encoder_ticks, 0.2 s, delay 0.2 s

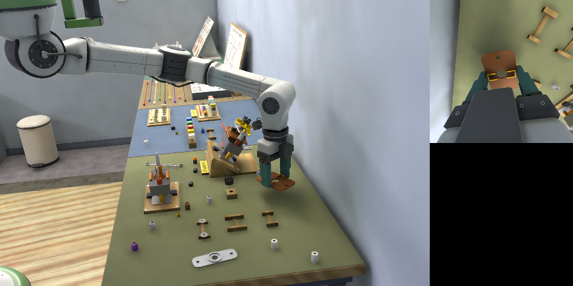R joints -34 76 97 65 -79 -78 23, 902 -32 62, 1 0 -100, -84 -54 -1, 65. Torso joints 434. Base. Camera 658 -991 608, 8 91 -40, 99 -11 -6
1665,2912,3148,2792,1146,1160,2315,65,434,0,0,2048

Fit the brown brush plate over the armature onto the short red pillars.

1532,2961,3159,3066,1139,1113,2275,56,435,0,0,2048
